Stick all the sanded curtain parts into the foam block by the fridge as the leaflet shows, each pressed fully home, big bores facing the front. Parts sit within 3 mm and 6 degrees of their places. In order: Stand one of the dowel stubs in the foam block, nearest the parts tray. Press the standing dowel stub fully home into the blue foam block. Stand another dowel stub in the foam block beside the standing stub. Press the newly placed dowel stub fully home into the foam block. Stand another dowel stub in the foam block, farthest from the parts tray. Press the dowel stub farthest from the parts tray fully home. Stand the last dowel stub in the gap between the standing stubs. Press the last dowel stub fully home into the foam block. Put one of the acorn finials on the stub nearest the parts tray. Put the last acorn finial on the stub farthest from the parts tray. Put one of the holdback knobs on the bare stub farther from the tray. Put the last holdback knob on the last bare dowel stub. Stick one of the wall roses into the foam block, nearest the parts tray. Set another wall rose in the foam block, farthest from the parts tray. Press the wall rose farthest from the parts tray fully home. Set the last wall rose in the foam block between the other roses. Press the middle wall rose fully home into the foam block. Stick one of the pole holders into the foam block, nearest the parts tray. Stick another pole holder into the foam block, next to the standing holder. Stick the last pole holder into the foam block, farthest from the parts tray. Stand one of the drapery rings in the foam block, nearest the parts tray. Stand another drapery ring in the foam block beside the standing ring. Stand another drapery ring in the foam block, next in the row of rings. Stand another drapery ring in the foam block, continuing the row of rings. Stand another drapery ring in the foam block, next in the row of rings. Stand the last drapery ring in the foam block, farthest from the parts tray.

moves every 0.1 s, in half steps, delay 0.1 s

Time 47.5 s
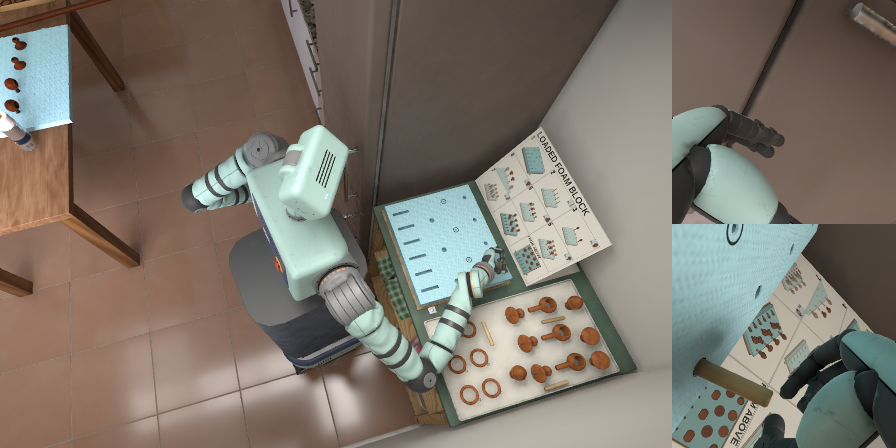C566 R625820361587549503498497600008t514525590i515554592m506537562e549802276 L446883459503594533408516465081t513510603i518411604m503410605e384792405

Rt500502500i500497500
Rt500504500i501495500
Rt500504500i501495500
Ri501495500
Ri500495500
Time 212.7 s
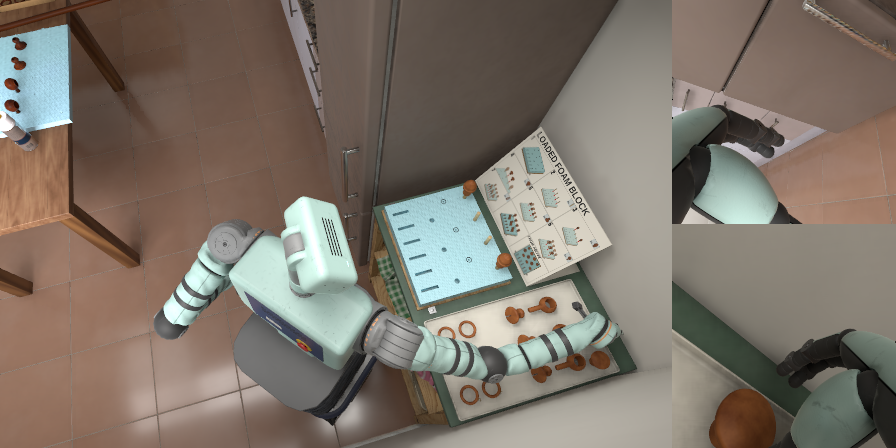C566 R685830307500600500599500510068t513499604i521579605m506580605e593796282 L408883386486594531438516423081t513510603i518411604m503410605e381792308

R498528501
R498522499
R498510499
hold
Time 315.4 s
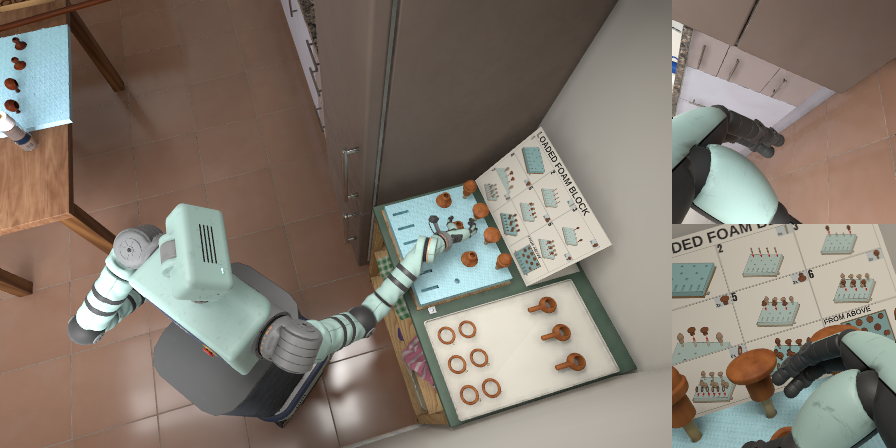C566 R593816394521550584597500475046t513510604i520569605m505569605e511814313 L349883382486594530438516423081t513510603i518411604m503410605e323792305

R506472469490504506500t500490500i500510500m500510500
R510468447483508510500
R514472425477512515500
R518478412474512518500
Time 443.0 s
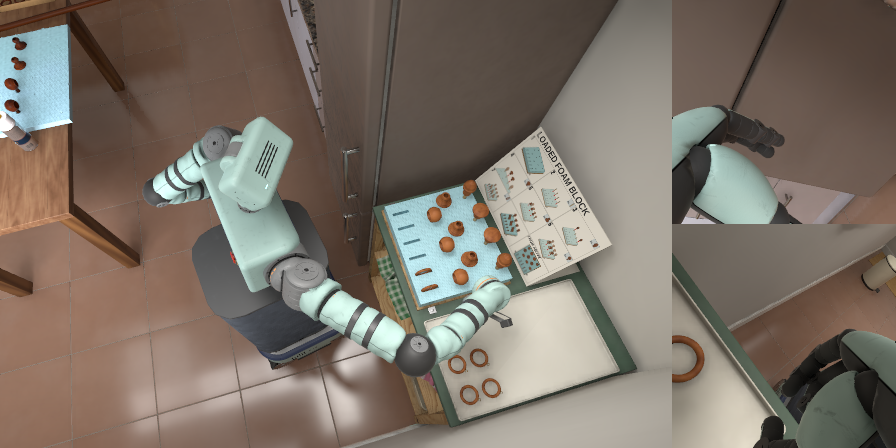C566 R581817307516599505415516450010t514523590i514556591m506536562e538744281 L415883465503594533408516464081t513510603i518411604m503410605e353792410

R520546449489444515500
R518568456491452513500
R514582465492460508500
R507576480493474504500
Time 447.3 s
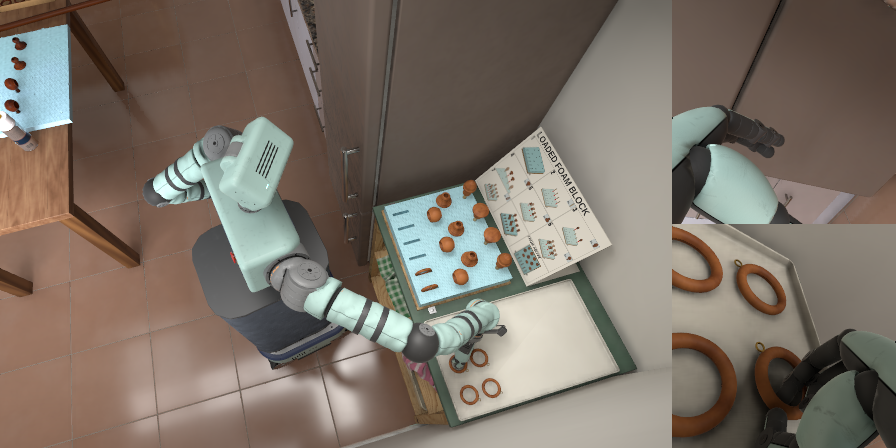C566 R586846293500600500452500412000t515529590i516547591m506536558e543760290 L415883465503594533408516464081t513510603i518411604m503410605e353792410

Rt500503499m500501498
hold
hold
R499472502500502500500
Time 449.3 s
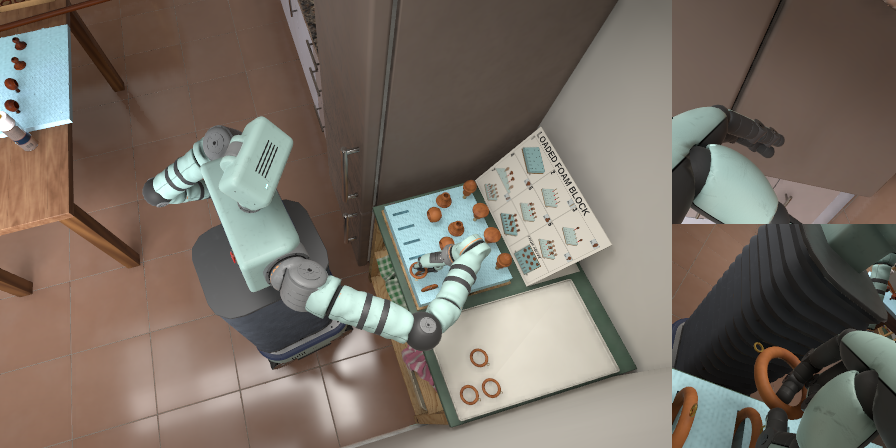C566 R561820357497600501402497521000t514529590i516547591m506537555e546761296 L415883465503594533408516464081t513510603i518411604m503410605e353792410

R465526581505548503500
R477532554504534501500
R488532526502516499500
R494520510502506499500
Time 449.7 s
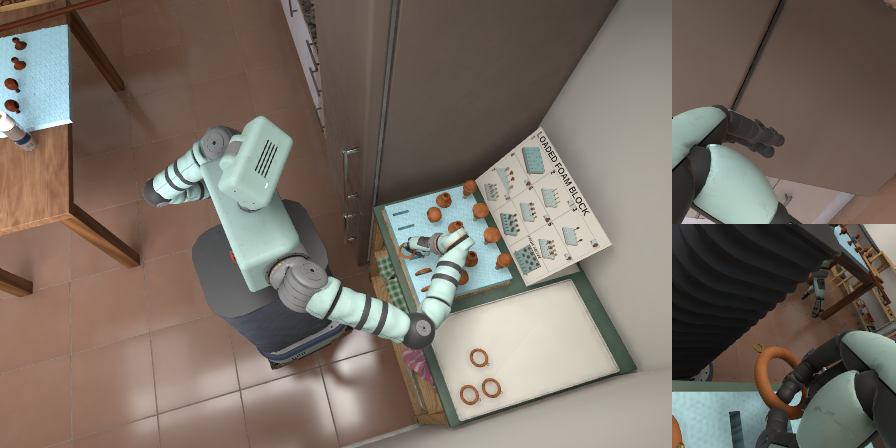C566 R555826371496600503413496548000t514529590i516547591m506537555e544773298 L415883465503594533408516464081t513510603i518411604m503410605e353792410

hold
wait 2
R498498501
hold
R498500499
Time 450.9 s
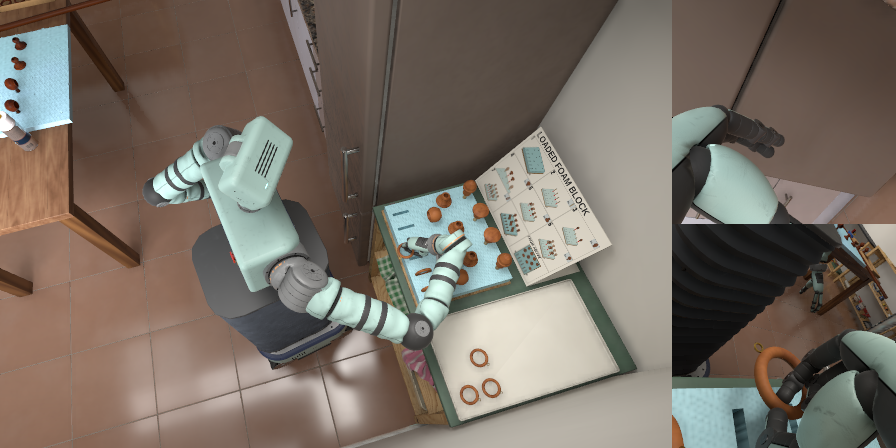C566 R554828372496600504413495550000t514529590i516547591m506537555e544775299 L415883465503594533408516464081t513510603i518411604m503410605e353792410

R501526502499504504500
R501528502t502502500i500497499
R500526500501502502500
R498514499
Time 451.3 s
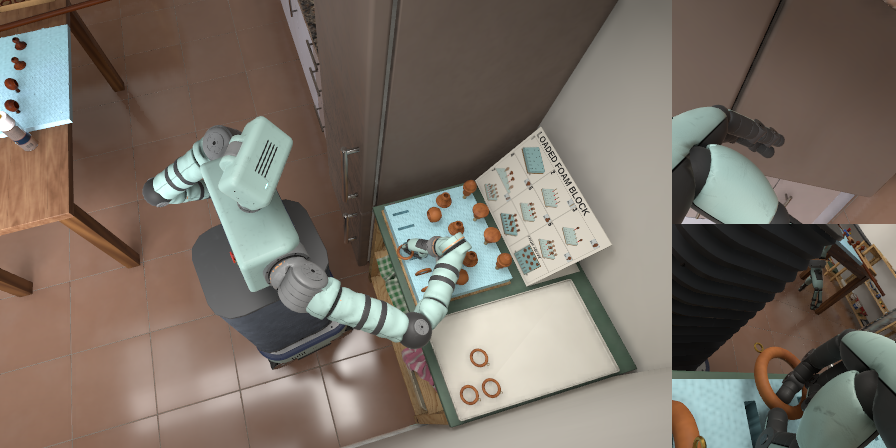C566 R555834372494600503414494551000t515529590i516547591m506537555e543778300 L415883465503594533408516464081t513510603i518411604m503410605e353792410

R498502501t500503499
hold
hold
hold
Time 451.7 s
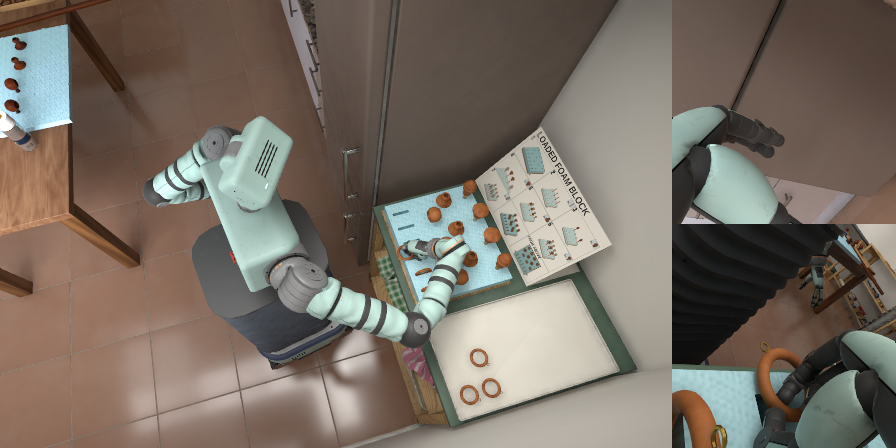C566 R555836372494600504415493552000t516529591i516546592m506537555e543779301 L415883465503594533408516464081t513510603i518411604m503410605e353792410

hold
hold
R499496498
hold
hold
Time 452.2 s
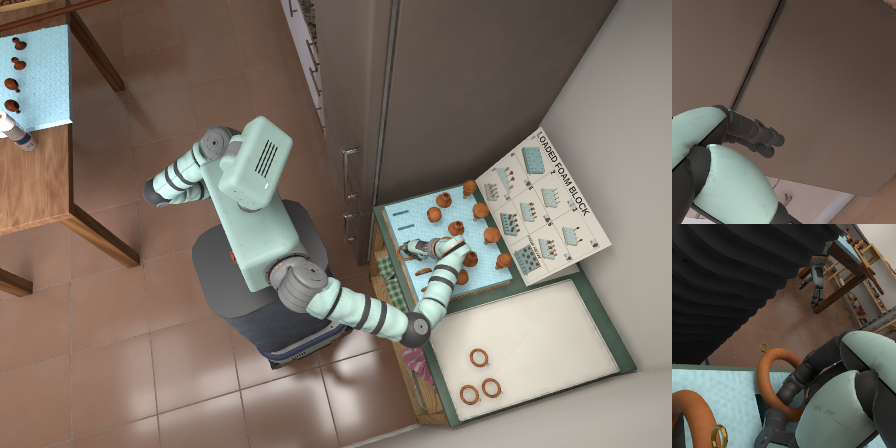C566 R555836372494600504415493552000t515529591i516546592m506537555e543779300 L415883465503594533408516464081t513510603i518411604m503410605e353792410

hold
Rt500502499i500498499
Rt501500500i500499500
Rt500499500i500501500
Rt500498500i500502500
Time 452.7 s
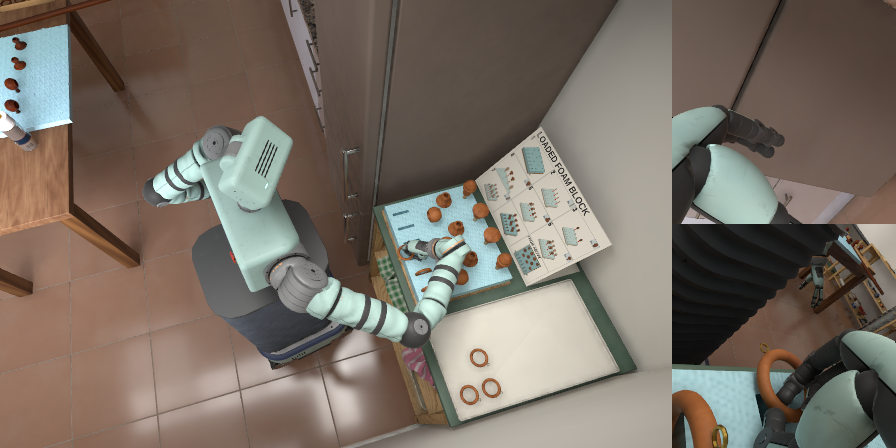C566 R555836372494600504415493552001t516528591i516547592m506537555e543779300 L415883465503594533408516464081t513510603i518411604m503410605e353792410

Rt500498500i500503500
Rt500497500i500503500
Rt499495500i499507499m500499503
Rt499497500i499506500m500499504
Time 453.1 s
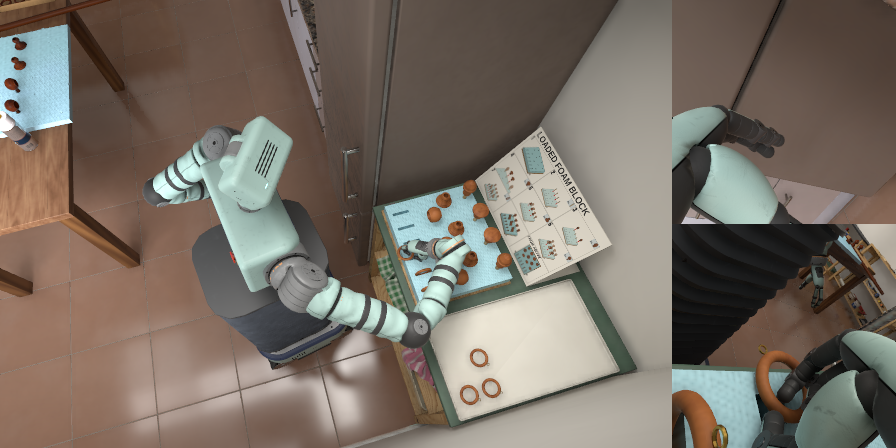C566 R555836372494600504415493552006t515526591i515550592m506537555e543779300 L415883465503594533408516464081t513510603i518411604m503410605e353792410

Rm500500505
Rm500500504
hold
hold
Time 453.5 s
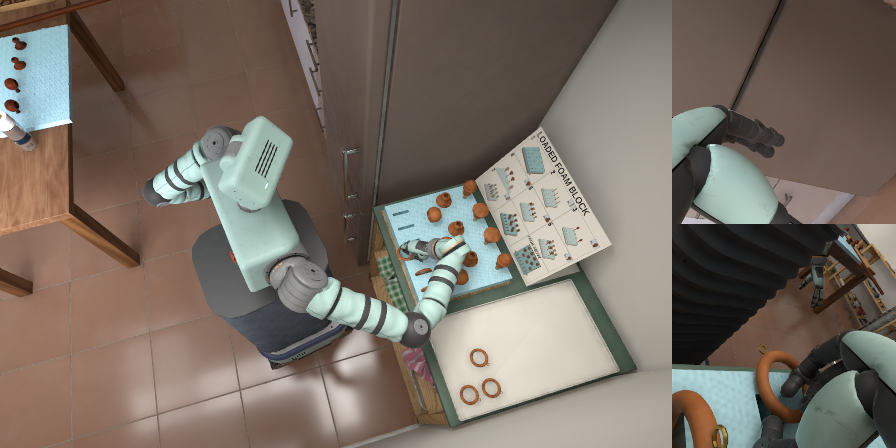C566 R555836372494600504415493552010t515523591i515555592m506537561e543779300 L415883465503594533408516464081t513510603i518411604m503410605e353792410

R498484501
R499470498500502500500
R501448496501506502500
R502432491503512505500
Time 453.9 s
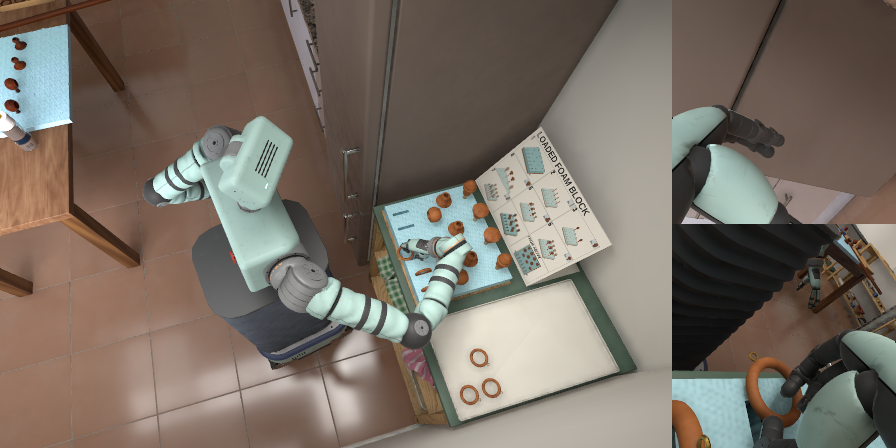C566 R555831372494600504415493553010t514523591i515555592m506536562e543778300 L415883465503594533408516464081t513510603i518411604m503410605e353792410

R499440480512526513500
R498456469518540522500
R497470464523546523500
R496482462524548523500
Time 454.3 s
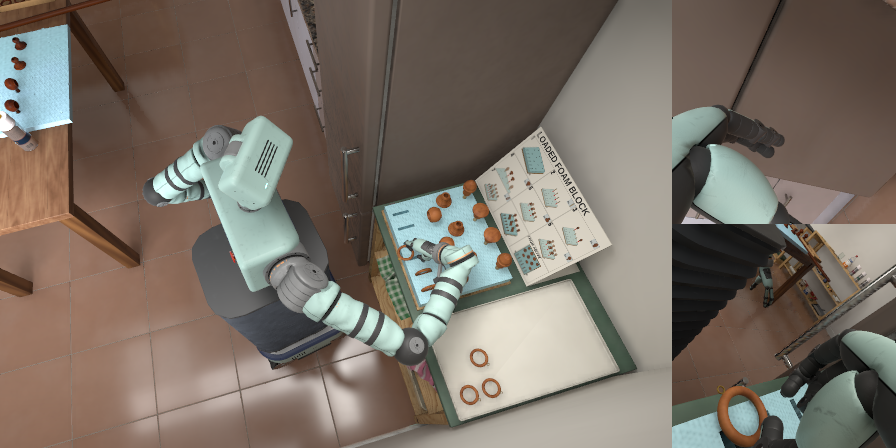C566 R555820367485598516431478569010t514523591i515556592m506536562e540775289 L415883465503594533408516464081t513510603i518411604m503410605e353792410

R496492462526550520500
R495498464527548518500
R495500464531548515500
R495500466530546511500e418534441
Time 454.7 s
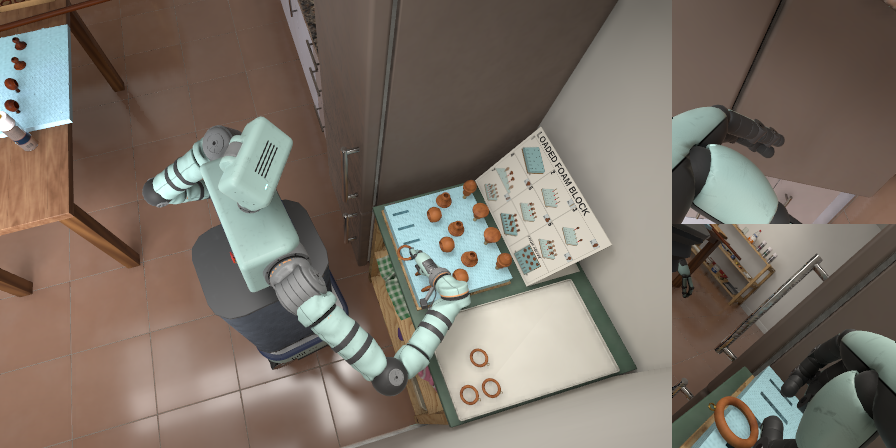C566 R554818360482589541464455582010t514523591i515556592m506536562e527780273 L415883465503594533408516464081t513510603i518411604m503410605e353792410

R496500478518530506500
hold
hold
hold
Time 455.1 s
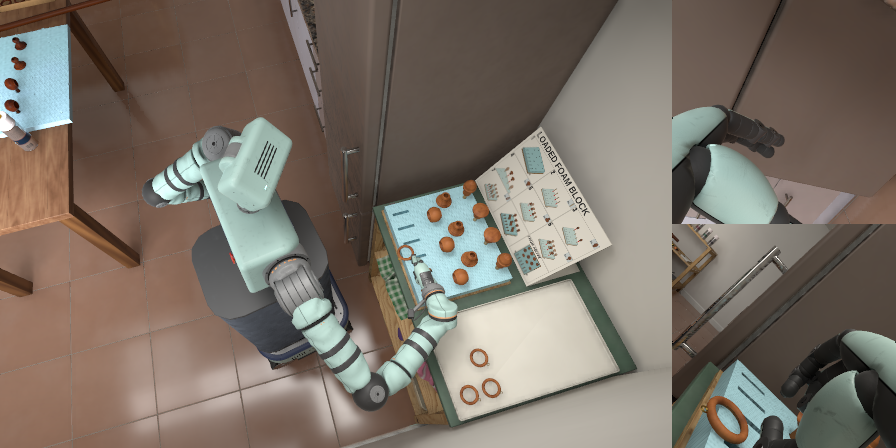C566 R553818356487583554481445581010t514523591i515556592m506536562e515784265 L415883465503594533408516464081t513510603i518411604m503410605e353792410

hold
hold
R499498502
hold
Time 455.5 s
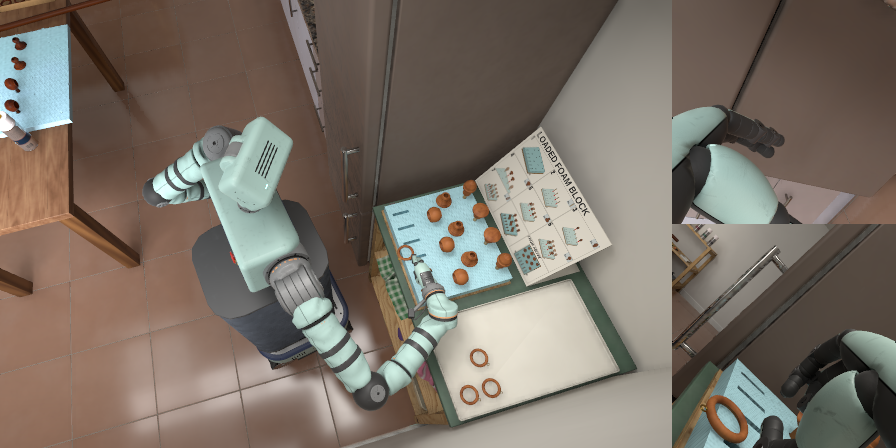C566 R553818356487583554481445581010t514523591i515556592m506536562e515784265 L415883465503594533408516464081t513510603i518411604m503410605e353792410

R499498502
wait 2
B500501500
B502509500
B505524499
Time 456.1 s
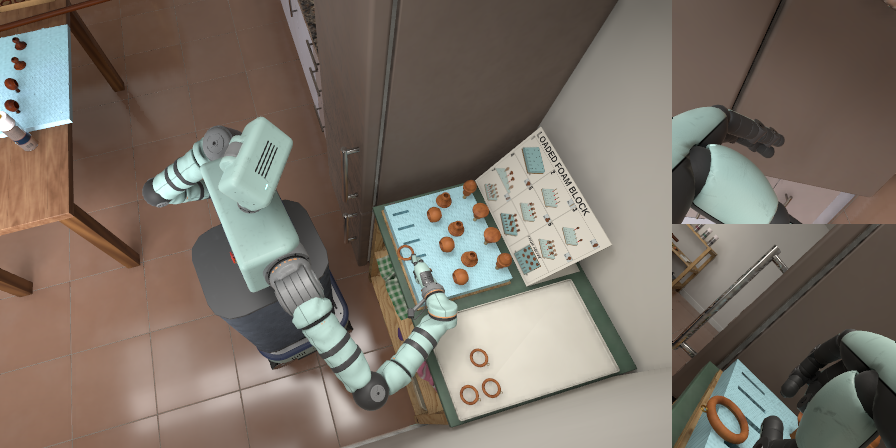C566 R553818357487583554481445581010t514523591i515556592m506536562e515784265 L415883465503594533408516464081t513510603i518411604m503410605e353792411

B507537499
B508543499
B508542500
B506533500
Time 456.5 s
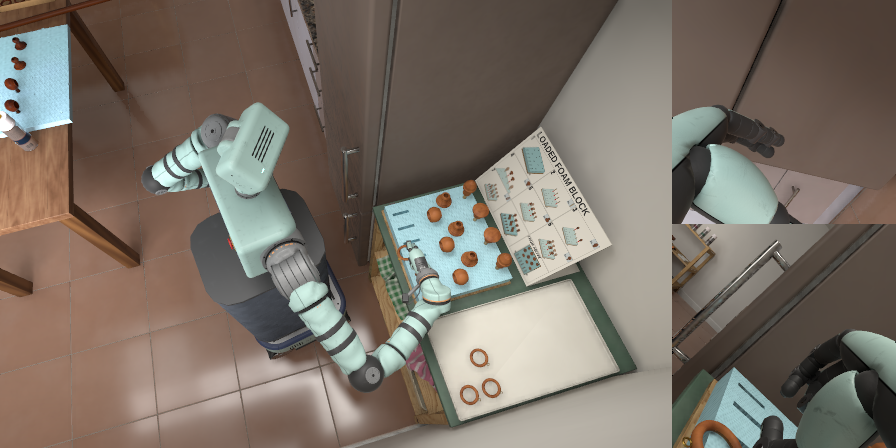C566 R549818371488583554481445581010t514523591i515556592m506536562e512784279 L411883479503594533408516464081t513510603i518411604m503410605e349792426

B503517499
hold
hold
hold
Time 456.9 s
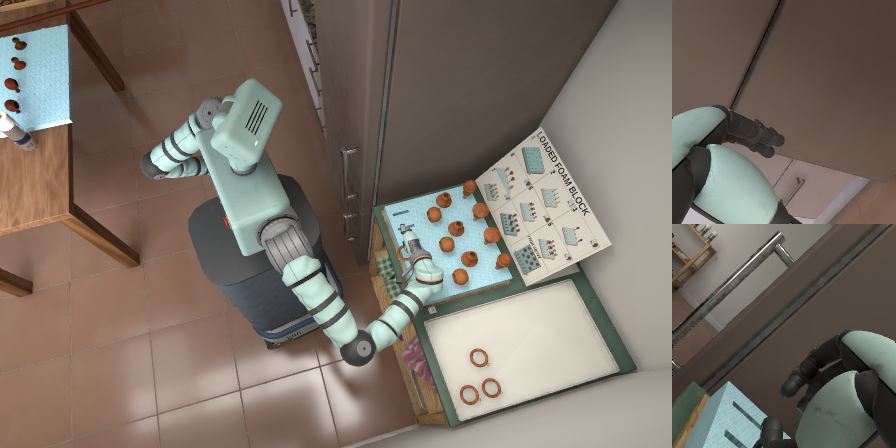C566 R547818380488584553481445581010t514523591i515556592m506536562e509784287 L409883489503594533408516464081t513510603i518411604m503410605e347792433

hold
hold
hold
hold
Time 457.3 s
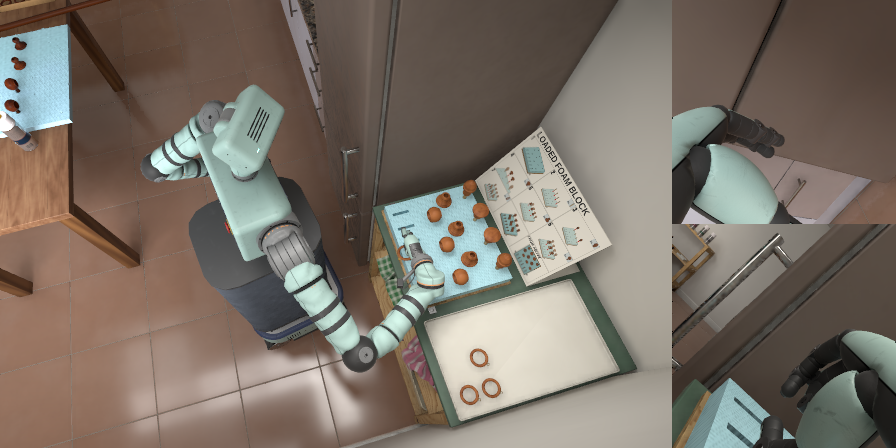C566 R547818379488583554481445581010t514523591i515556592m506536562e509784287 L409883488503594533408516464081t513510603i518411604m503410605e347792434

hold
R497500482515520502500
R494502470528540503500
R489502466532548502500
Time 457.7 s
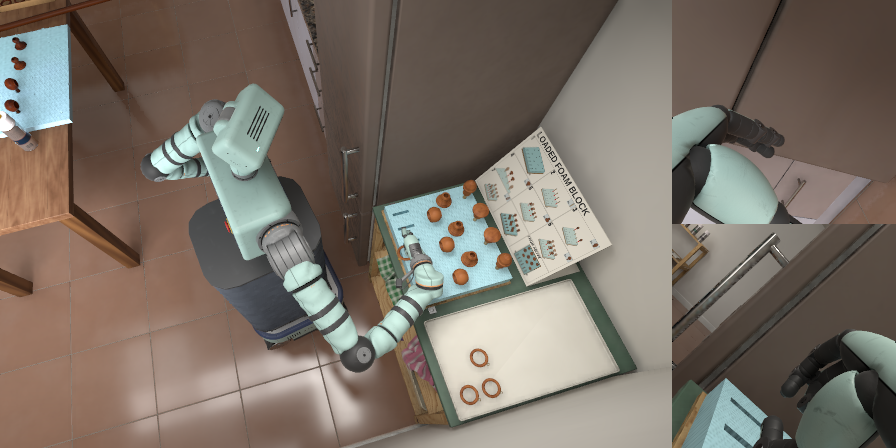C566 R547818378490581558487441580010t515523591i515556592m506536562e505786286 L409883488503594533408516464081t513510603i518411604m503410605e347792434

R487504468533548500500
R489512468532548496500
R491520467531550494500
R492532469530550490500
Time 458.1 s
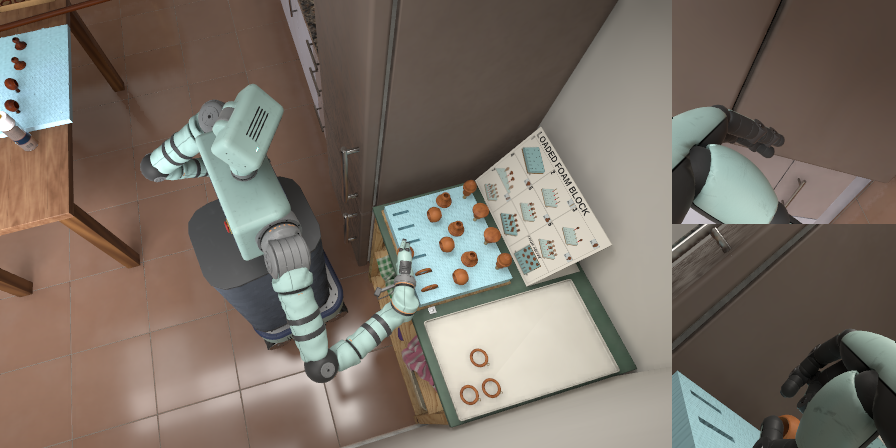C566 R546819371515564575512423563010t515523591i515556592m506536562e481798282 L409883488503594533408516464081t513510603i518411604m503410605e347792434

R492544471526546489500
R495552481518532491500e416562574
R498550492511518495500
R499530498504508499500
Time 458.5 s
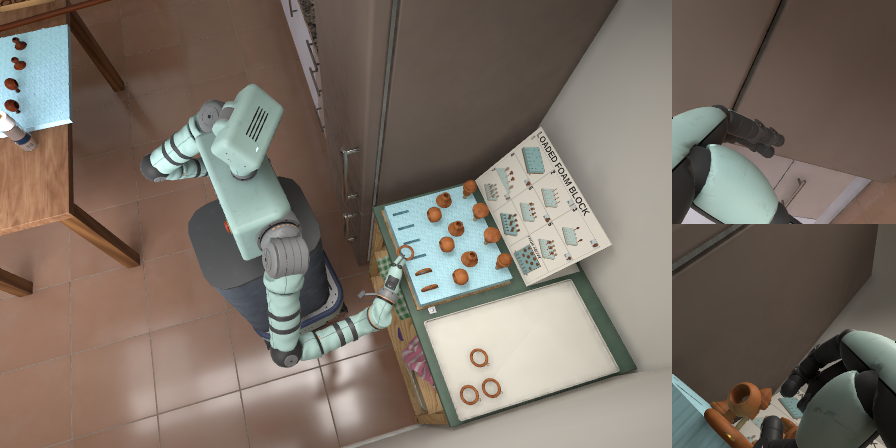C566 R545828364544547577523412541010t515523591i515556592m506536562e457814295 L409883488503594533408516464081t513510603i518411604m503410605e347792434

hold
hold
hold
R501498502500500500500
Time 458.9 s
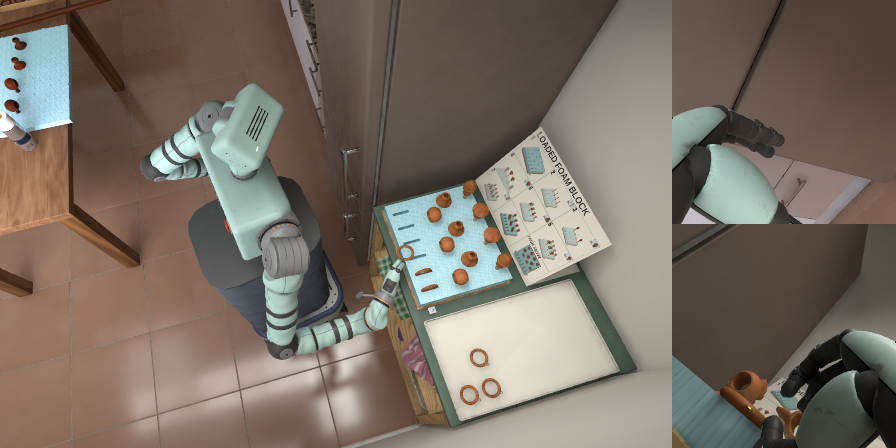C566 R545832364547545576524411538010t515523591i515556592m506536562e455816298 L409883488503594533408516464081t513510603i518411604m503410605e347792434

hold
R504500509
R512506524500502500500
R516510529500504500500
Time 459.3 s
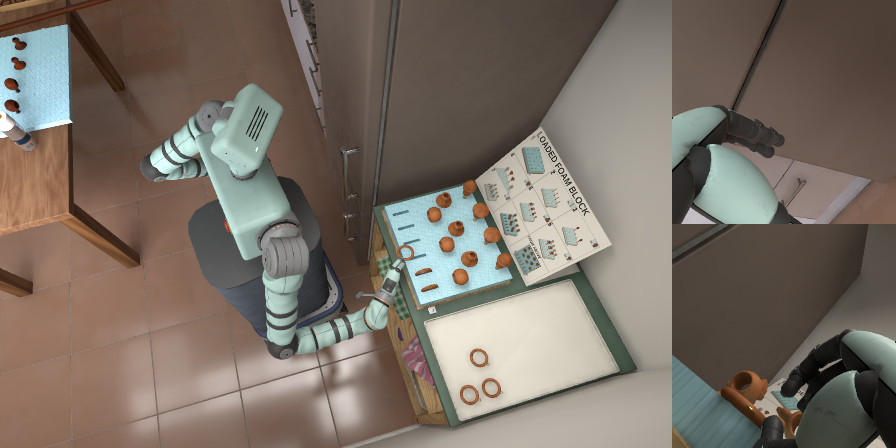C566 R545832365547545576524411538010t515523591i515556592m506536562e455816299 L409883488503594533408516464081t513510603i518411604m503410605e347792434

R515512527
R511508520
hold
hold
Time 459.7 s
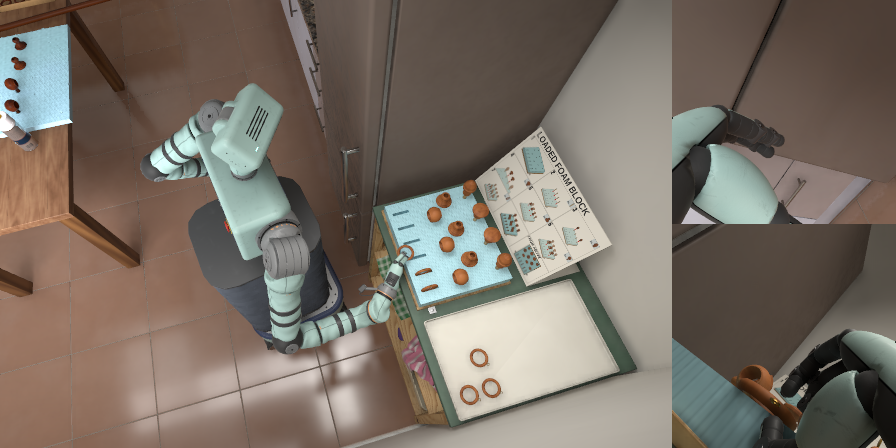C566 R548835370548545575525411538010t515523591i515556592m506536562e458819303 L409883488503594533408516464081t513510603i518411604m503410605e347792434

hold
Rt500505500i500495500
hold
Ri501495500
Ri501495500
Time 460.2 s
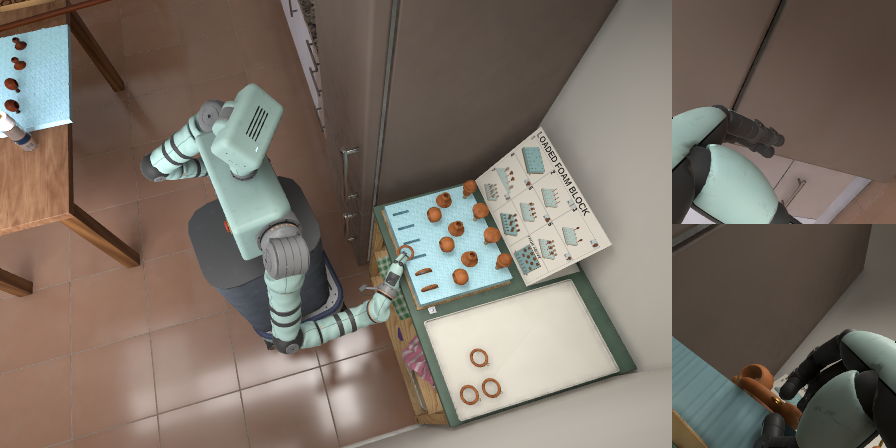C566 R548835370548545575525411538005t515527591i515552592m506536562e458819303 L409883488503594533408516464081t513510603i518411604m503410605e347792434

Ri501495500
Rt500501500i500495500
Rt500499499i500499499
Rt500501498i500498498
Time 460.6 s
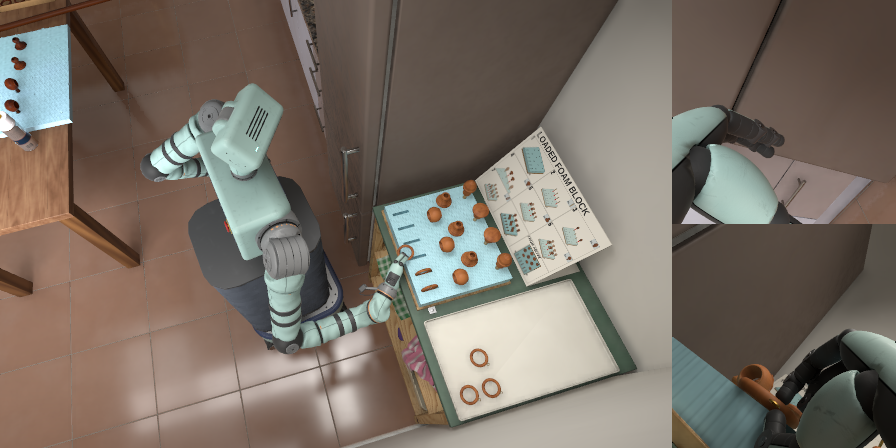C566 R548835370548545575525411538001t514528591i516547592m506536562e458819303 L409883488503594533408516464081t513510603i518411604m503410605e347792434

Rt501502498i501498498m500500498
Rt501504499i501497499m500500497
R502494501
R501488502t500503499i500497499m500500497
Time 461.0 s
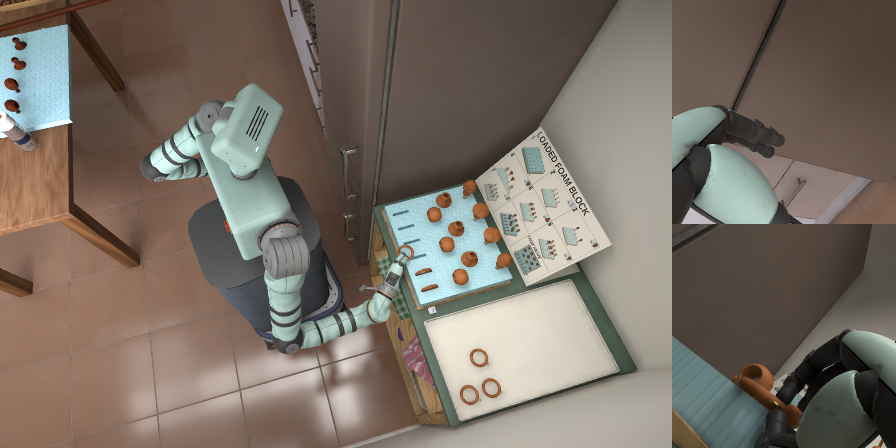C566 R548835370548545575525411538001t515528590i516547591m506537560e458819303 L409883488503594533408516464081t513510603i518411604m503410605e347792434

R501484502
R501480502m500500498
R500482500m500500498
hold
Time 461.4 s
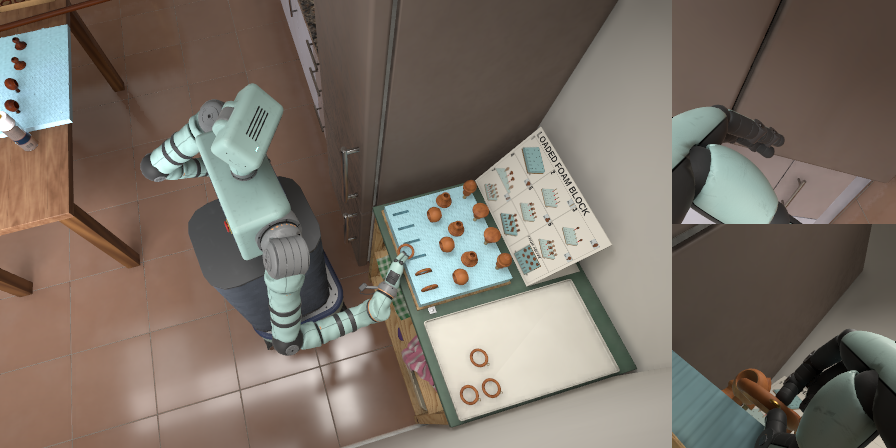C566 R548832370548545575525411538000t515529590i516546592m506537557e458818301 L409883488503594533408516464081t513510603i518411604m503410605e347792434

R502496501
hold
hold
hold
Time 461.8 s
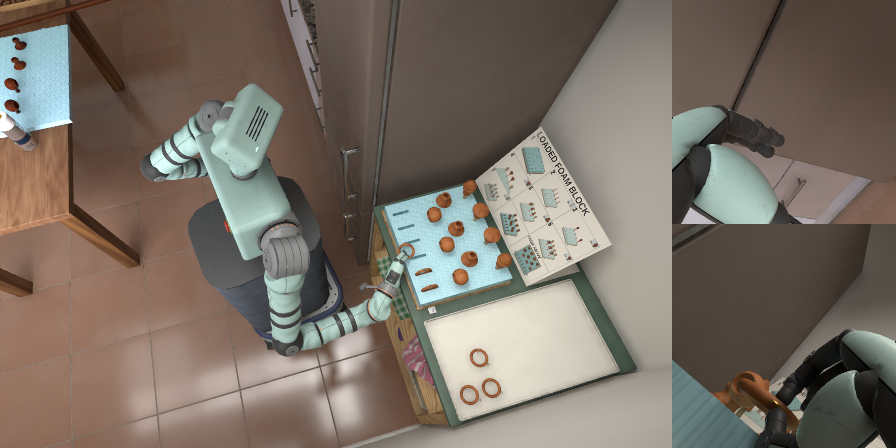C566 R548831370548545575525411538000t515529590i516546592m506537556e458818301 L409883488503594533408516464081t513510603i518411604m503410605e347792434

hold
R502498501
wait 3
R504476501495496503500
R506454500486490510500
R511452501476482519500
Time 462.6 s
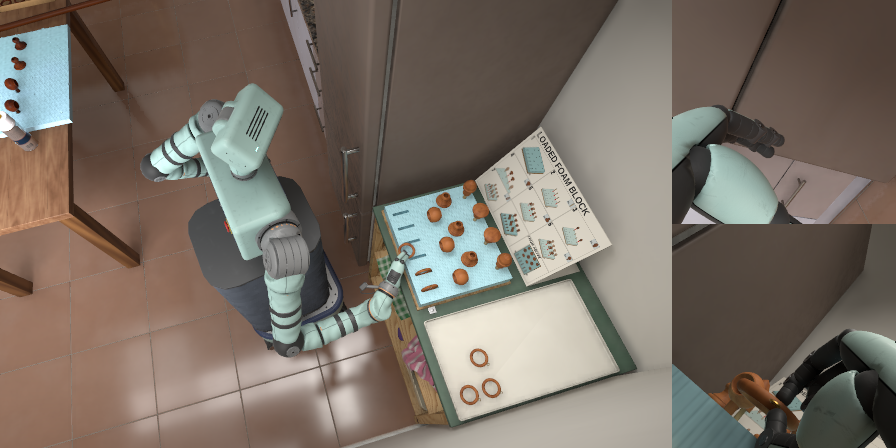C566 R549829370547547575525412540000t515529590i516546592m506537556e460817299 L409883488503594533408516464081t513510603i518411604m503410605e347792434

R515458502468474527500
R519468503462470529500
R519478503459470525500
R518486506459472523500
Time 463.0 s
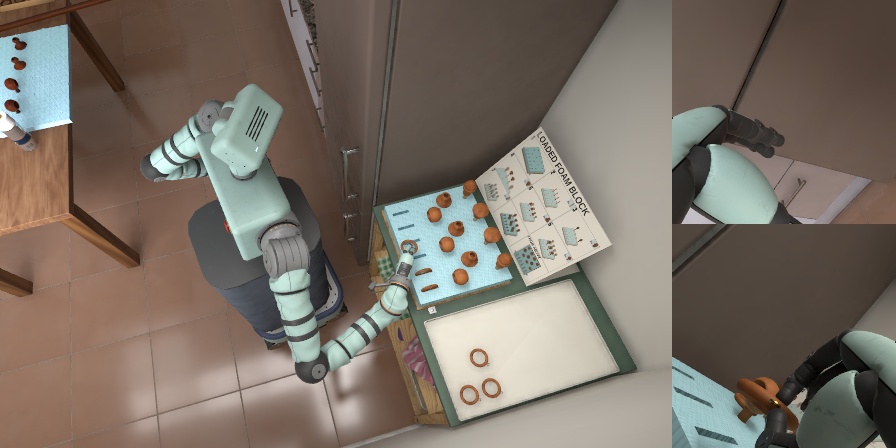C566 R551821370523570568530429564000t515529590i516546592m506537556e482794280 L409883488503594533408516464081t513510603i518411604m503410605e347792434

R516490506458472521500e607384507
R516490504455470518500e593404523
R516492504455470516500
R516494504454472512500
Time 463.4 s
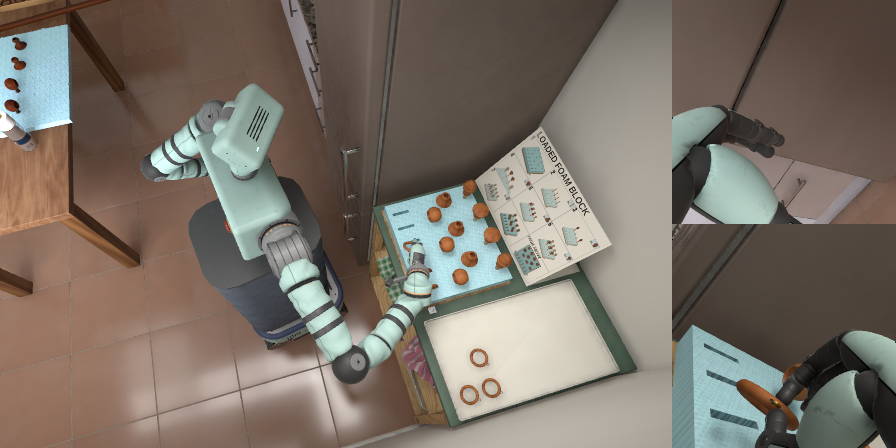C566 R553820371497590543522458588000t515529590i516546592m506537556e506769280 L409883488503594533408516464081t513510603i518411604m503410605e347792434

R516494504451472511500
R516494506451472509500
R515494509452470505500
R513494509452470500500
